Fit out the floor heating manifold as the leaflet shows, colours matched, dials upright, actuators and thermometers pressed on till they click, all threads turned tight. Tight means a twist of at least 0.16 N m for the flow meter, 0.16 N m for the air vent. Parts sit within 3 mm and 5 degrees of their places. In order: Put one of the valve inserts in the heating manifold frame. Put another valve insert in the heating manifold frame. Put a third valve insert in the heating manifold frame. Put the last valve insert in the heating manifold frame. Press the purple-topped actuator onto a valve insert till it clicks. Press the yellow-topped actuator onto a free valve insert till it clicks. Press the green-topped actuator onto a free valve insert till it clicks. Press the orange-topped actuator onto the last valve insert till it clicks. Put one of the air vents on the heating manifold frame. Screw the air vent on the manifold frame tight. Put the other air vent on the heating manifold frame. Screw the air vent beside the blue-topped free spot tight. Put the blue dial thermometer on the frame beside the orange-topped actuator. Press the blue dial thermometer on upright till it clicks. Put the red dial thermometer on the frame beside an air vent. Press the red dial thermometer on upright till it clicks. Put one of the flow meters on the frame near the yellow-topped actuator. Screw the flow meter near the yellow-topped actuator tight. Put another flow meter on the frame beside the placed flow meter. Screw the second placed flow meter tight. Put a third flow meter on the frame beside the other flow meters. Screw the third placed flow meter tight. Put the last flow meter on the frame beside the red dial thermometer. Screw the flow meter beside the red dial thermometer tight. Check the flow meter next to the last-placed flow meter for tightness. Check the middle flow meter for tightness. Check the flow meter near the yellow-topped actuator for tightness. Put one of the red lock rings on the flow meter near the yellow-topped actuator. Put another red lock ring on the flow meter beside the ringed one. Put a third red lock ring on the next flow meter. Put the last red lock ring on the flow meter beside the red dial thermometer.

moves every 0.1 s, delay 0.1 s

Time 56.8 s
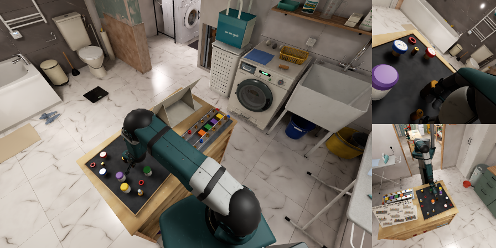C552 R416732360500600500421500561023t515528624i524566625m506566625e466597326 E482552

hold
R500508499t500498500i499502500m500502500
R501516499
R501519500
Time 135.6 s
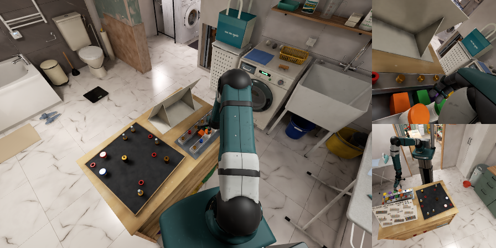C552 R535716414500600500505500600055t515508625i523587626m506571621e535581353 E482552

Rt500480498i494519498m500472455
Rt500486498i494511497m501485469
Ri496504498
Rm501499494
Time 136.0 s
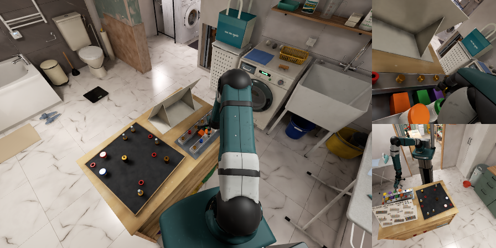C552 R535716414500600500505500600071t515488623i516605624m506543579e535581353 E482552

Rm500500495
hold
R494500498500499500500t500516502i500483502
R482501494499496500500t500517502i500482502
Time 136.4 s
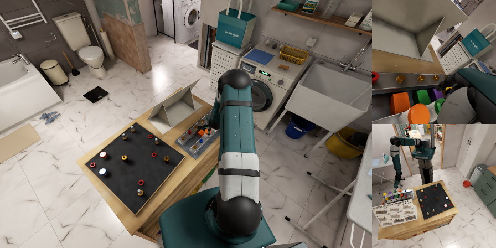C552 R534716413500600500504500600067t515490624i515602624m506543574e535581353 E482552

R468502490500493500500t500515501i500484501
R455502486500491500500t500510500i500489500
R448503483500489500500t500510500i500489500
R446503483500488500500t500511500i500495500
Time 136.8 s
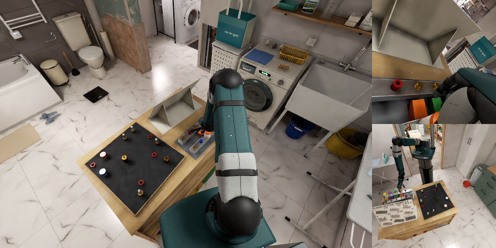C552 R518717408500600500492500600039t515508625i515582625m506543574e526580353 E482552

R446503483500488500500t500503500i500495500
R445502483500488501500t500502500i500498500
R444503482500488501500t500502500
R445503482499488500500
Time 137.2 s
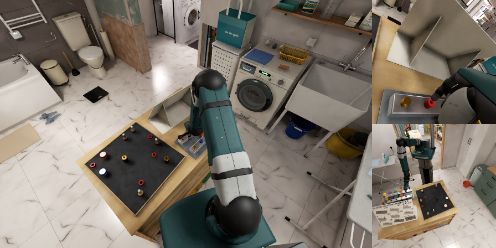C552 R494718400500600500473500596031t515514625i515578626m506543574e513581351 E482552

R444503482499488500500t500501500i500497500
R444503482500488501500t500501500i500499500
R444503481500488501500
R445503481500488500500i500501500
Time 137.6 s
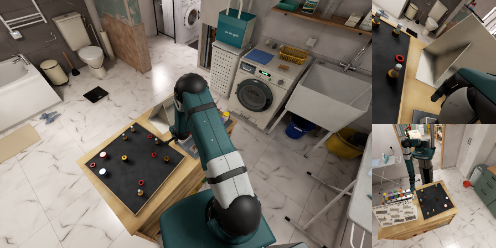C552 R475719393500600500459500591030t515515625i515577626m506543574e500582347 E482552

R445502482500488500500
R445502482500488500500
R444503482500489501500
R445503481500489501500
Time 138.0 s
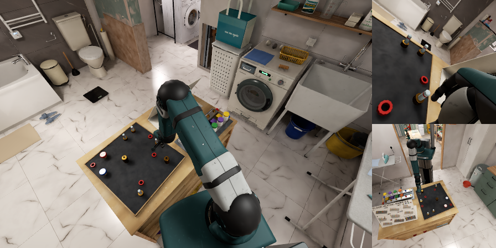C552 R453721386500600500444500583030t515515625i515577626m506543574e487584341 E482552

R445503481500489500500
R445502481500489500500
R445503481500490501500
R445503482500490501500
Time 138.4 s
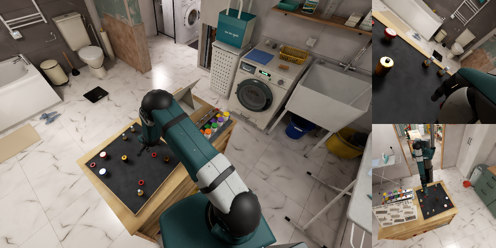C552 R431722379500600500432500573030t515515625i515577626m506543574e477588335 E482552

R446503482500490500500
R447504481500491500500
R452506483500492501500
R462508486500494501500
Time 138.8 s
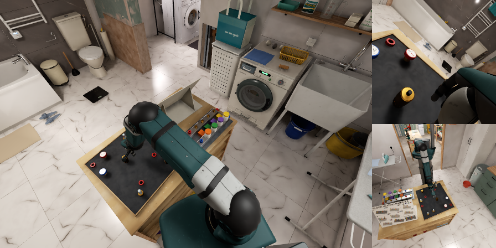C552 R408724371501600500422500563030t515515625i515577626m506543574e468594328 E482552

R476507491500496501500
R489503495
R497501498
hold
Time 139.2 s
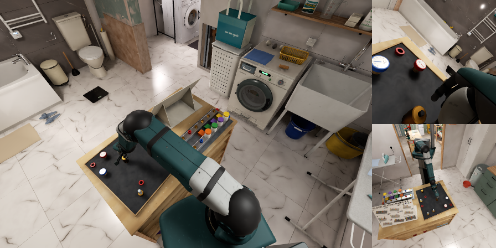C552 R404726369500600500421500561030t515515625i515577626m506543574e465598326 E482552

hold
R499510501
R499520501
R500526500
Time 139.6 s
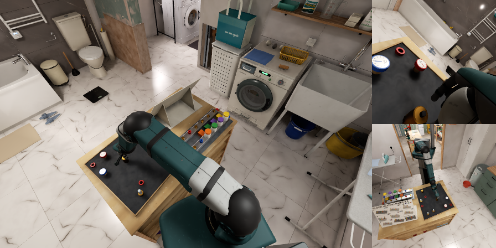C552 R403730369500600500421500561030t515515625i515577626m506543574e465602327 E482552

R500522500
R500514500
hold
hold
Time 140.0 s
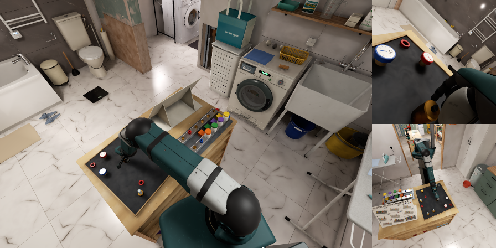C552 R403736369500600500421500561030t515515625i515577626m506543574e464608327 E482552

hold
Rt500506500i500495500
hold
Ri500495500
Rt500506500i500494500
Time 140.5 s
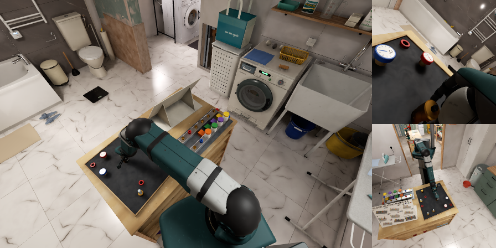C552 R403736369500600500421500561023t515520625i515573626m506543574e464608327 E482552

hold
Rt500506500i500494500
Rt500506500i500499500
Rt500504499i500495499
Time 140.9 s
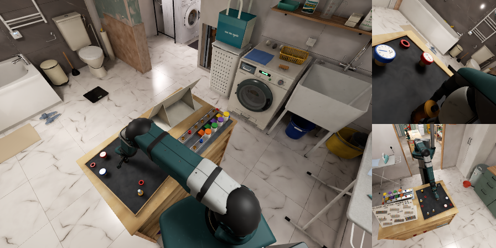C552 R403736369500600500421500561016t515525625i515570626m506543574e464608327 E482552

Rt501511497i501488497m500500498
Rt501518494i502481494m500500497
R502493500t502520494i503479494m500500497
R506480501t502520494m500500497
R517472503500502500500m500500497
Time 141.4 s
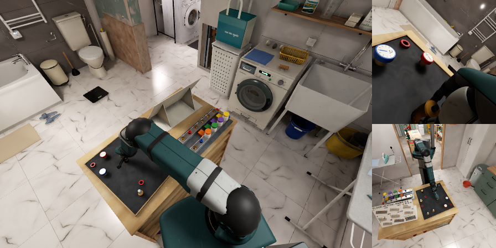C552 R404733369500600500421500561014t515526624i516568625m506543571e465604327 E482552

R533471506500505500500m500500497
R547478508500507500500m500500497
R553484509500508500500
R556491510499509499500m500500497
